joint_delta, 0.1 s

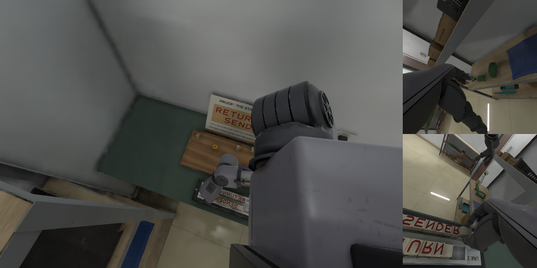R joints -45 -6 118 35 -59 -78, 131 -143 869, 0 3 -100, 53 85 2, 6, tips 14 31 124, 22 59 125, 5 45 63, -12 43 56, -28 40 50. L joints -34 5 123 146 57 -149, 276 280 933, -1 34 -94, -92 -37 -12, 96, tips 15 12 123, 26 -105 124, 5 -106 125, -16 -106 122, -40 -102 103. Torso joints 661. Base. Head -83 66. Camera 167 -59 1751, 5 -40 -91, -99 -12 0

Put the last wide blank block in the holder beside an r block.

R506503483505510494494t503512496i499488496m500500500r500500500l500500500 L500500500500500500500t500500500r500500500 B500500500
